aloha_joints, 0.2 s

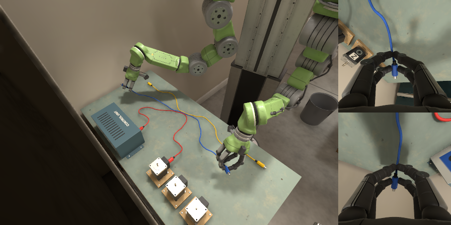R joints 52 -22 61 76 144 107 65, 371 -576 96, 26 -37 -89, 87 49 4, 0, tips 19 -2 147, 18 11 147, -18 13 146, -18 -12 145. L joints -14 -29 57 92 140 116 104, 487 107 94, 41 -7 -91, -57 76 -32, 0, tips 19 2 147, 18 -11 148, -18 -12 146, -18 13 145. Torso joints 750. Base. Camera 844 163 814, -48 -44 -76, -60 79 -8
[-0.238, -0.515, 0.992, 1.600, 2.438, 2.016, 1.823, 0.00, 0.019, 0.002, 0.147, 0.018, -0.011, 0.148, -0.018, -0.012, 0.146, -0.018, 0.013, 0.145, 0.900, -0.384, 1.070, 1.327, 2.515, 1.871, 1.136, 0.00, 0.019, -0.002, 0.147, 0.018, 0.011, 0.147, -0.018, 0.013, 0.146, -0.018, -0.012, 0.145, 0.750, 0.000, 0.000, 0.000]

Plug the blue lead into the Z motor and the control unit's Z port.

[-0.249, -0.492, 0.982, 1.595, 2.499, 1.961, 1.708, 0.00, 0.019, -0.034, 0.118, 0.018, 0.039, 0.106, -0.018, 0.034, 0.110, -0.018, -0.032, 0.112, 0.861, -0.398, 1.064, 1.356, 2.567, 1.817, 1.041, 0.00, 0.019, 0.034, 0.119, 0.018, -0.037, 0.107, -0.018, -0.035, 0.109, -0.018, 0.033, 0.111, 0.750, 0.000, 0.000, 0.000]
